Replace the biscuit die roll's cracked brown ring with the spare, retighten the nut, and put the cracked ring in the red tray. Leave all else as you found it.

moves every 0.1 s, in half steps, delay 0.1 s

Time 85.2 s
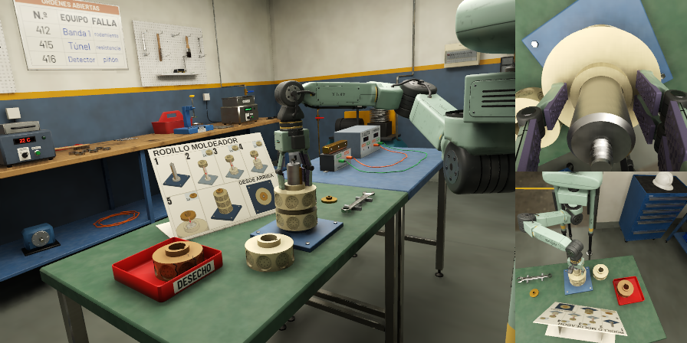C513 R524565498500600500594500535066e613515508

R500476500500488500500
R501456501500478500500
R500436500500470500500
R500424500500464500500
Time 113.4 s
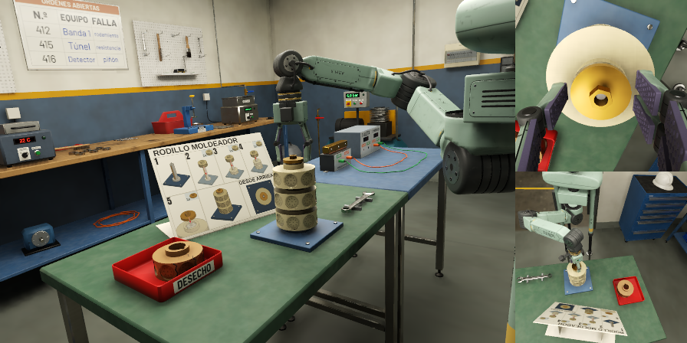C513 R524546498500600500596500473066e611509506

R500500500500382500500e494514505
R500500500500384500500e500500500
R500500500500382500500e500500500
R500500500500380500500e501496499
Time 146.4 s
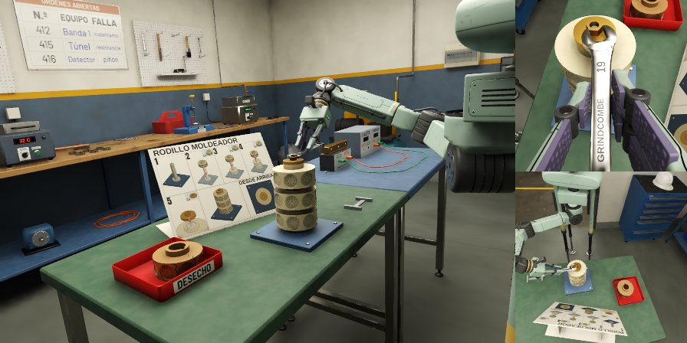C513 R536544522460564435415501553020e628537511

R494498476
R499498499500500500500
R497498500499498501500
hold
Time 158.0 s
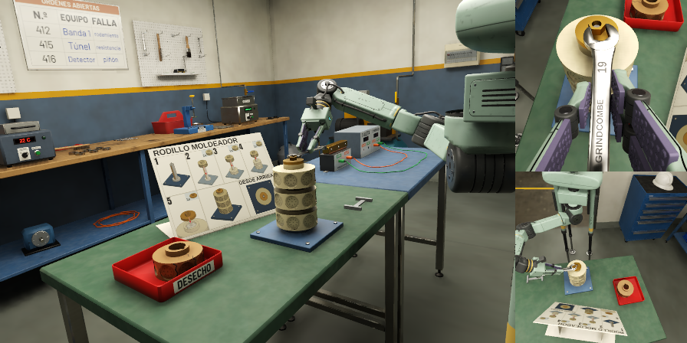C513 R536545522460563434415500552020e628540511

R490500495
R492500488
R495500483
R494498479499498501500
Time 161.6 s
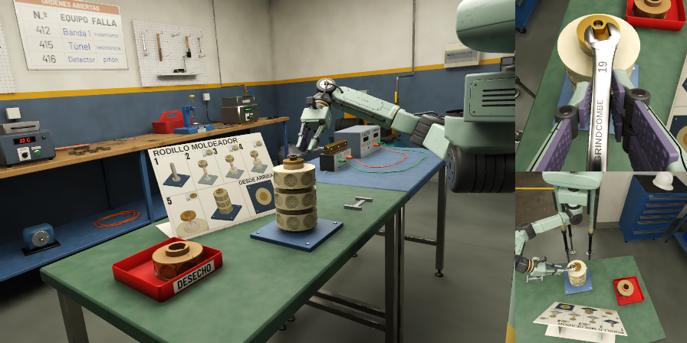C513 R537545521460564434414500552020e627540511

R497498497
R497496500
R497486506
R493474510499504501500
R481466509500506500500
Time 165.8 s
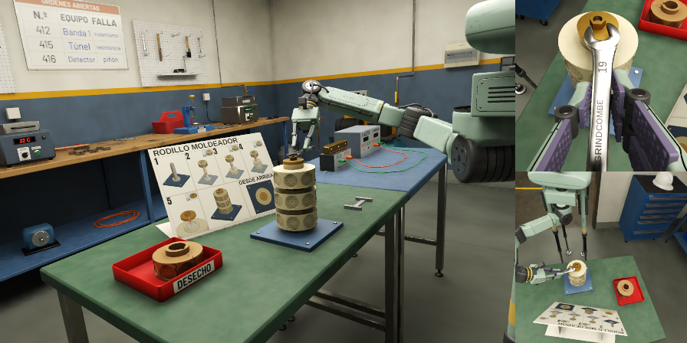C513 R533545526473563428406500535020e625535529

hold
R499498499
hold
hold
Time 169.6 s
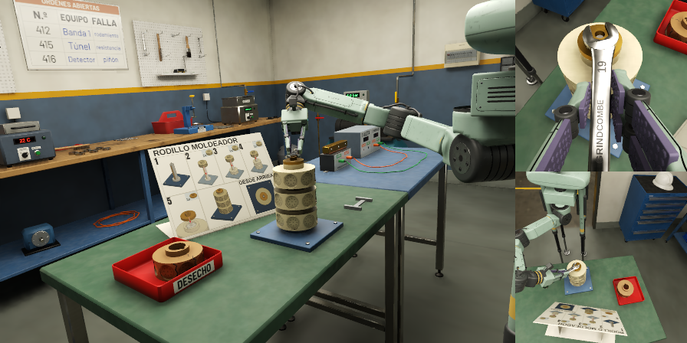C513 R527545520486563424402500518020e614534530

R526500490500530500500
R525500488499530499500e581500499
R523500487499530499500
R525498485499530499500
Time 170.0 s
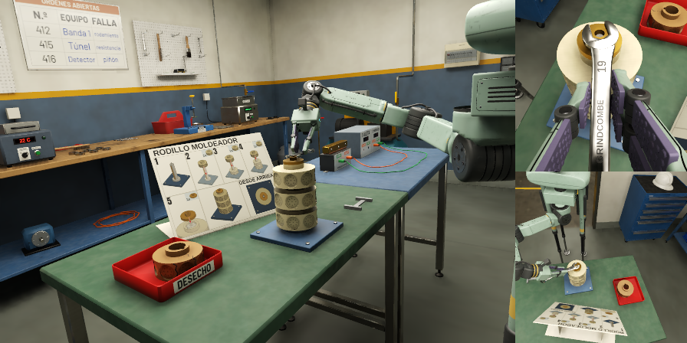C513 R532545519469563429408500540020e629535531

R523498484499528499500
R520498484499528499500
R519498482500528500500
R521498481500530500500
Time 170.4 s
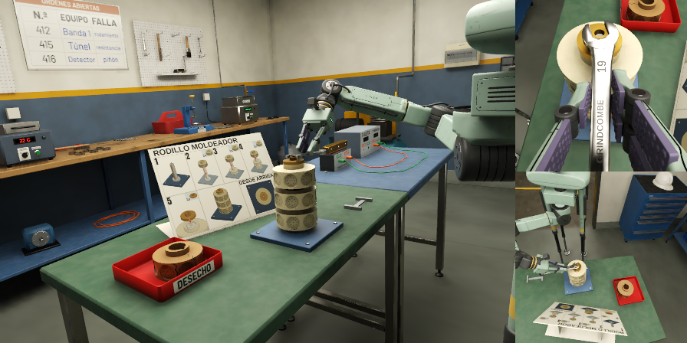C513 R537545516454563438420500560020e644535528

R519498480499530501500
R518498478497530500500
R516498477499528499500
R518498475499530499500
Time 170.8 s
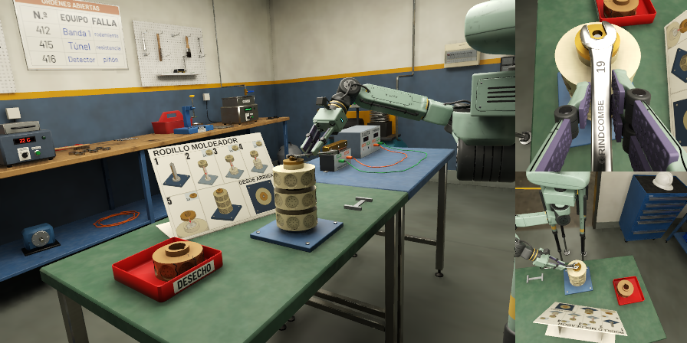C513 R540545513440563450436499577020e659535523

R518500472499530499500
R518500470497530500500e557470461
R515498469496526498500
R512498472497522497500
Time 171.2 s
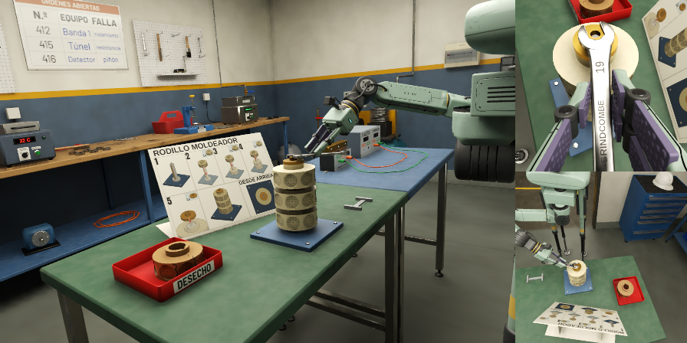C513 R543545510430562465454498589020e670530516

R509498478497514497500
R506500483496506498500
hold
hold
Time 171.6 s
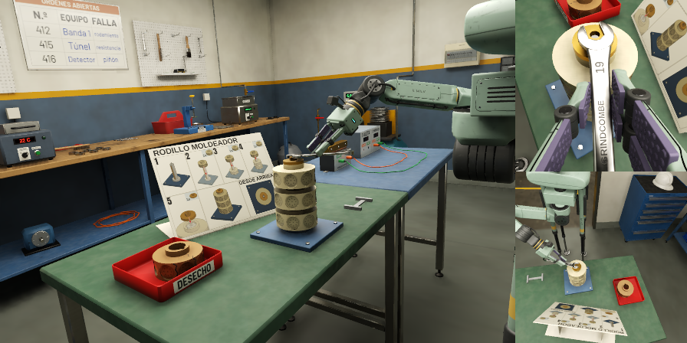C513 R543545508428563471462498592020e675526512

R505500482496506498500
R507500478496512498500
R508500476496514498500
R508500476496514498500
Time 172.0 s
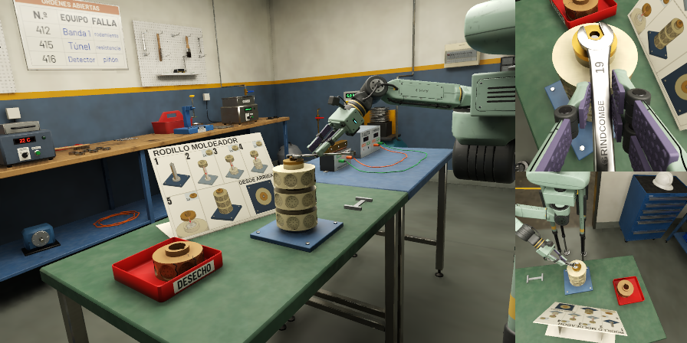C513 R544545507426563475466498594020e677524510

R507502478
hold
R505502482494502497500
hold
hold
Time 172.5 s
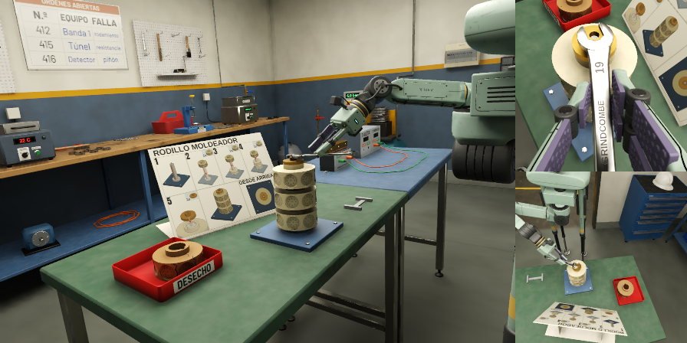C513 R544545507425562478471498596020e679522508

R502500487494496497500
R500500494496488496500
R499500499497484497500
R496502501499482499500
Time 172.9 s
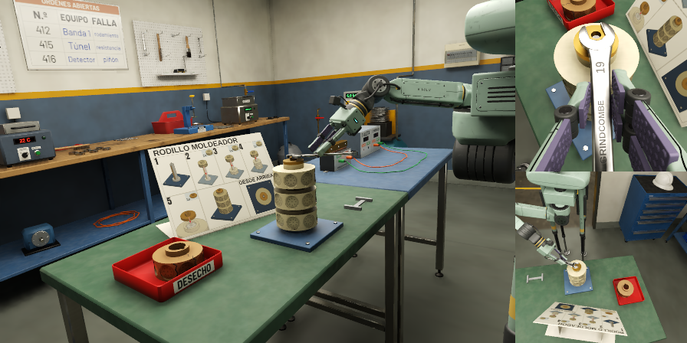C513 R544545507427563475467499594020e678523509

R496502501497486500500
hold
hold
hold
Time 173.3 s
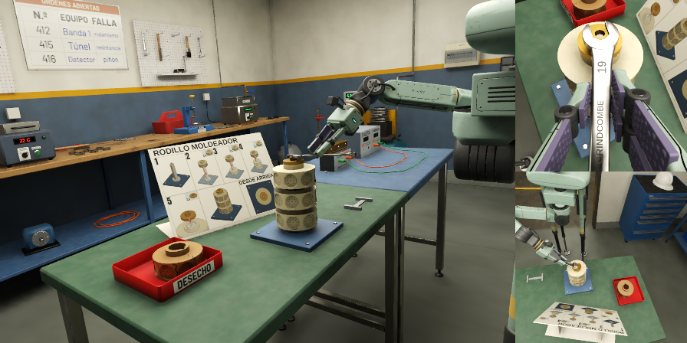C513 R544545507429563469461501592020e675526512

Re497510506
Re494528511
Re491542517
R500498500e492546515
R510496507e497536508
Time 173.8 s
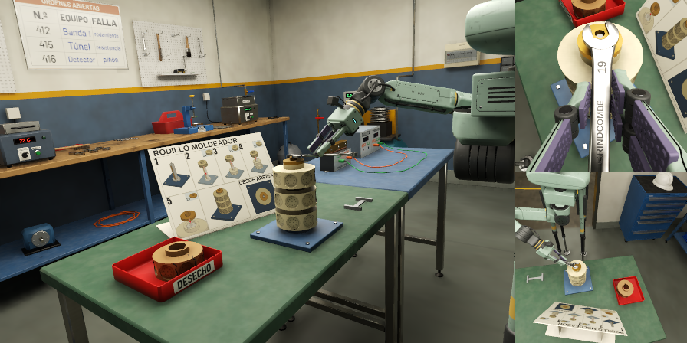C513 R544545507429563469461501592020e674530514

R522494515
R530494521
R533494521500500500500
R523494519500506500500
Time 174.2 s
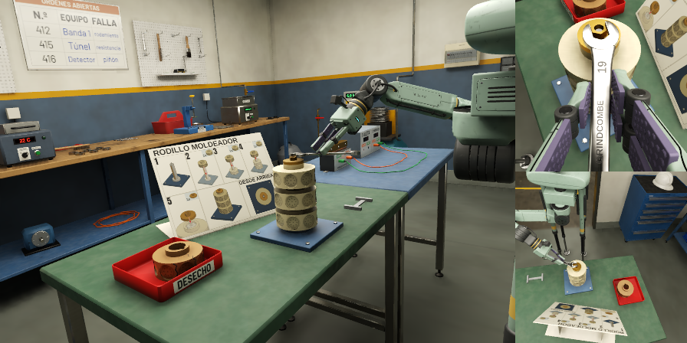C513 R548544510429563469460501592020e675536514

R512494513500512500500
R505494509501516499500
R505496509501518499500
R508496512500522500500
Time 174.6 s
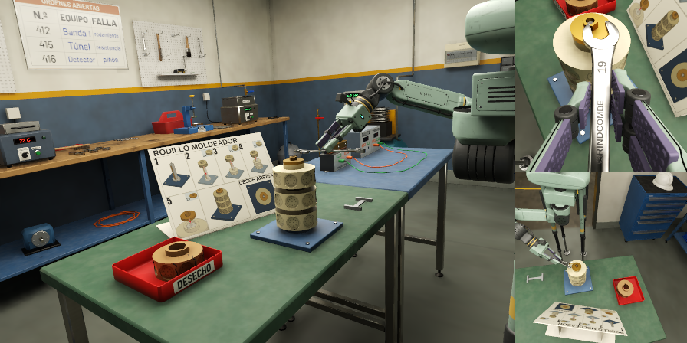C513 R551543513427563474467501594020e679535511

R511498512501526501500
R514500515501530501500
R513506518500532500500
R512516525500536500500
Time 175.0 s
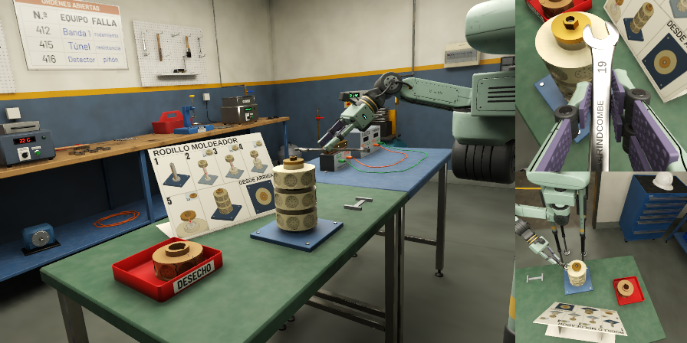C513 R553543515423563488484500599020e685530505

R507524531500538500500
R504528537500538500500
R501528540500540500500
R503530541500540500500e495440474
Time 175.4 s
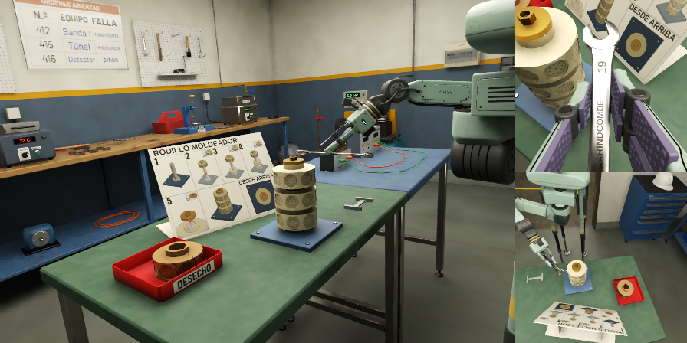C513 R554548521423563508510500599020e689521497

R504528543500540500500e490466493
R504526543500540500500e488496511
R504526543500542500500e485506522
R507526543500542500500e479502525
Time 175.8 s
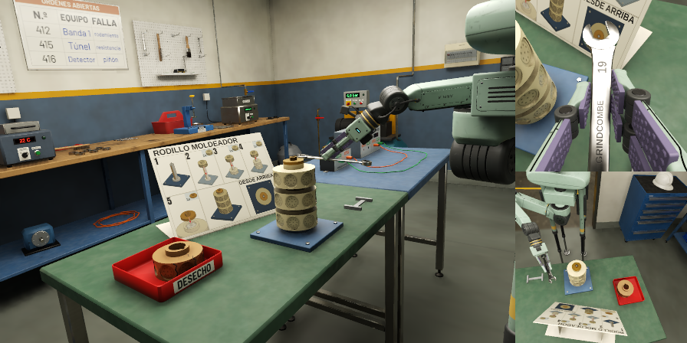C513 R555554530428563529538501593020e688513494

R510528543501542499500e479516533
R511526541501542499500e477528540
R513526540500542500500
R515526537500540500500
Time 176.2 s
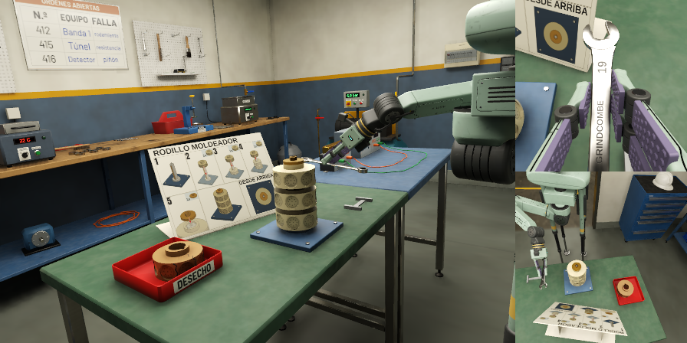C513 R557559538439563549563500578020e684516501

R517526536501542499500
R517524533501542499500
R519526532500542500500
R520526528500540500500
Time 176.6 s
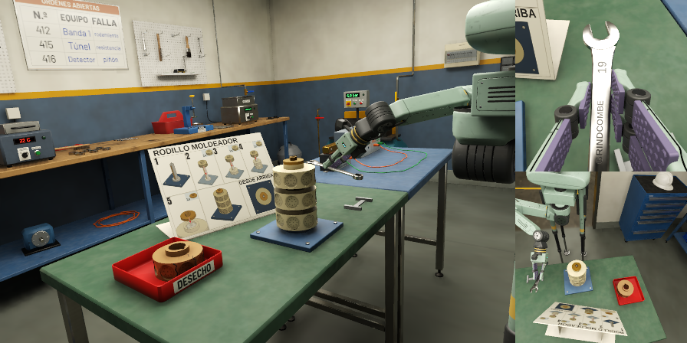C513 R560565546456563564582500557020e677517507

R523526525499540499500
R523526522499542499500e449490531
R525526521501542499500
R526526517501542499500
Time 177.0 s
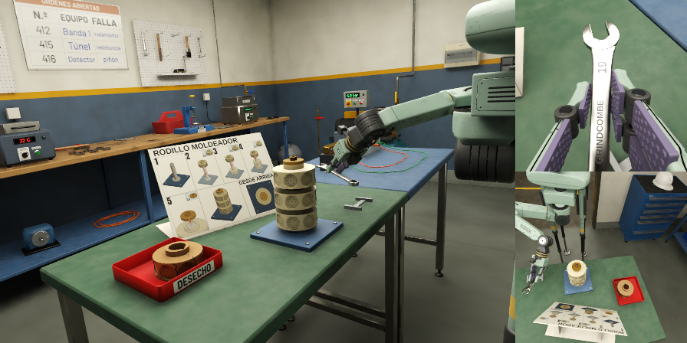C513 R564570551476563574595501531020e668517514

R528528512500540500500
R529530508499540499500
R530530505499540499500
R530528503500542500500e450500522
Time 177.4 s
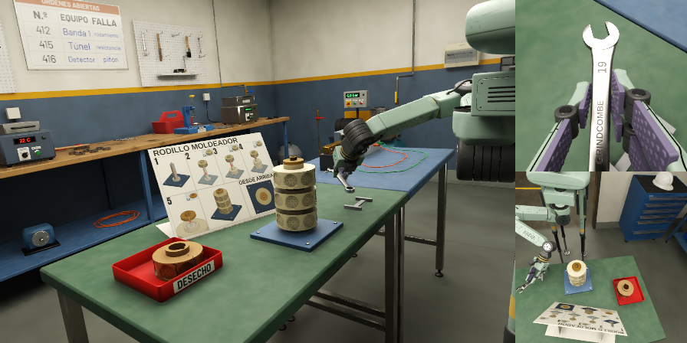C513 R570576554498563578600500503020e659518519

R530528500500542500500e451496518
R531528496500540500500e455506517
R532530490499540499500e461514517
R530530488499540499500e457498512
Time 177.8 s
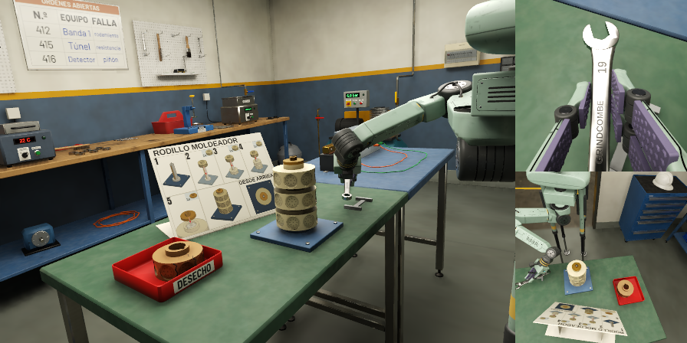C513 R576582554520563575596501473020e650519523

R532530487500540500500e457492510
R529526484500538500500e460488507
R526526484500532500500e466490504
R516524488499522499500e474498505
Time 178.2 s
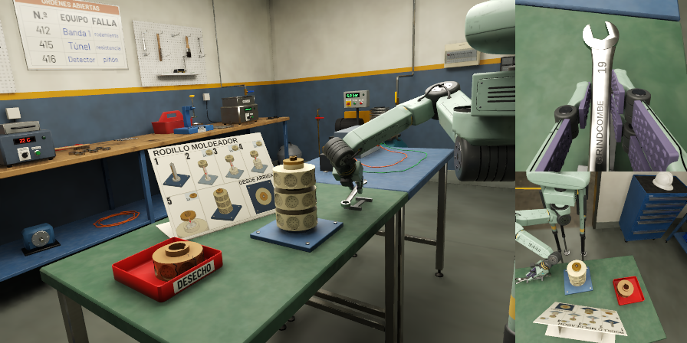C513 R583588552540563566585500448020e642518525

R509524495500512500500
R503528497
R501528499
R500520500
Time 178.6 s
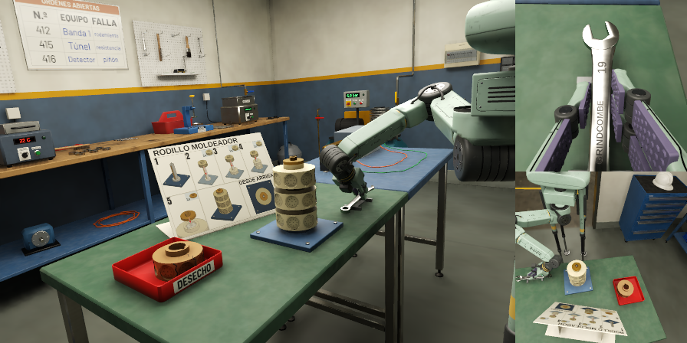C513 R585594550547563562579500439020e638519526

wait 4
R499500499
hold
R497500497
hold
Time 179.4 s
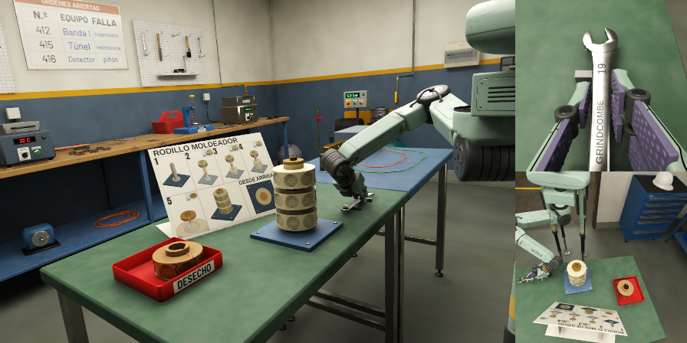C513 R585596550547563562579500439020e637521527

hold
hold
R500500500500500500514
hold
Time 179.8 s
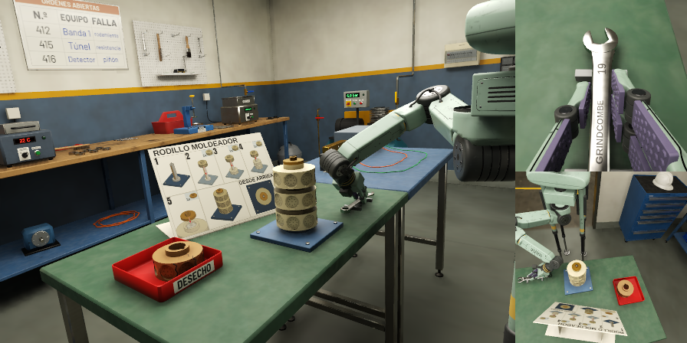C513 R585596550547563562579500439020e637521527

hold
hold
R500494500500500500521
R500470500
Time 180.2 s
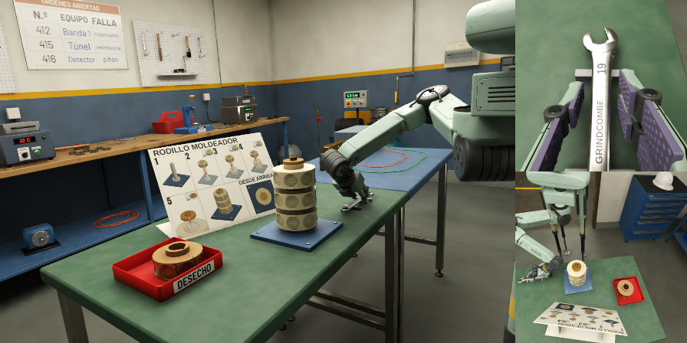C513 R585596550547563562579500439035e637521527

R503442494500500500540
R508416479500500500536
R514406462499500499540
R521412443500500500540
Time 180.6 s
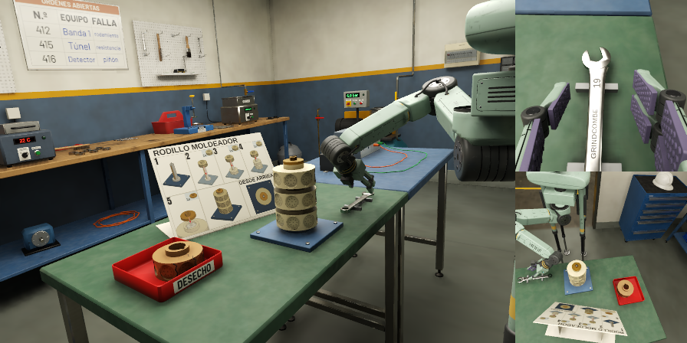C513 R586583547547563562579500439066e640515524

R527422426500502500540
R530430418500502500540e521450470
R529438422499502499532e514442465
R525452436e510446466
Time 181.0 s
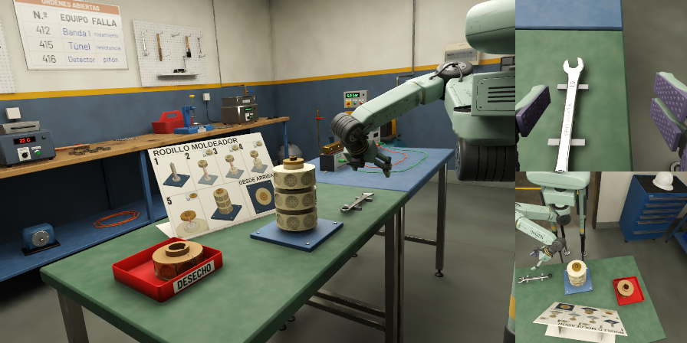C513 R591567532546563562580501439101e645504518

R519464453e508460473
R511482476
hold
hold
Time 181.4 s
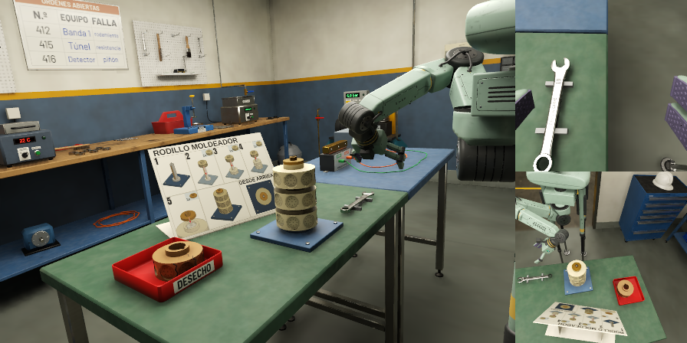C513 R594561524547563561579500439120e648496513

hold
hold
hold
hold
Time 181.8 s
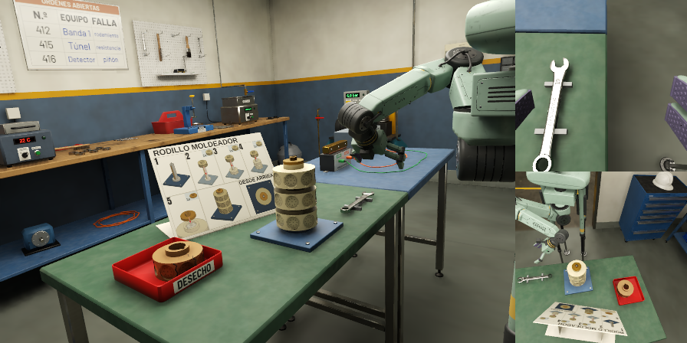C513 R594561524548563561579500439120e647496513

hold
hold
hold
hold
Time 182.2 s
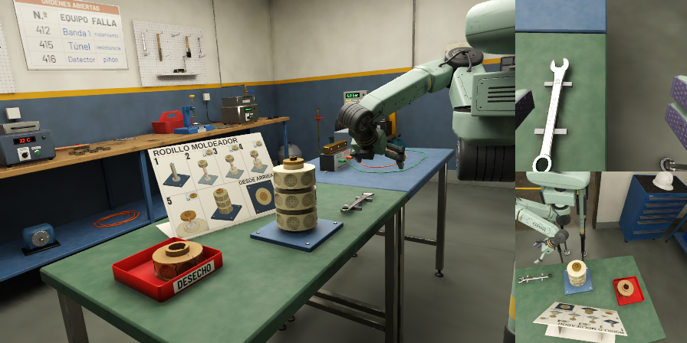C513 R594561524548563561579500439120e647496513

done
